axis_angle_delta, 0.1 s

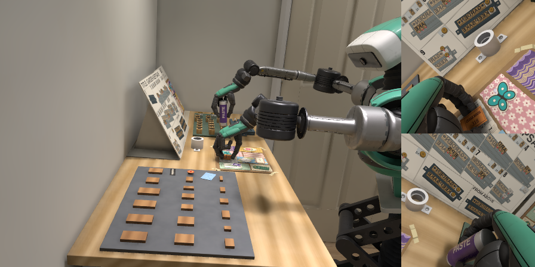R 670 -208 112, -4 1 -100, 96 27 -4, 24, tips 15 26 124, 24 65 125, 6 64 125, -10 43 56, -22 42 51. L 569 11 20, 0 3 -100, -97 -25 -1, 24, tips 15 -27 124, 24 -65 125, 7 -65 126, -10 -40 65, -22 -39 58. Base. Camera 220 1129 440, 36 -89 -28, -92 -39 6

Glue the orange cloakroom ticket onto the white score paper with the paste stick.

right position: 0.0 0.0 0.0; gripper: 0.9; thumb: 0.1 1.2 -0.3; index: -0.1 -0.7 -0.2; middle: 0.0 -0.3 -0.1; ring: 0.0 0.0 0.0; little: 0.0 0.0 0.0
left position: 0.0 0.0 0.0; gripper: 2.1; thumb: 0.0 -0.2 0.0; index: 0.0 0.1 -0.1; middle: 0.0 0.1 0.0; ring: 0.0 0.0 0.0; little: 0.0 0.0 0.0
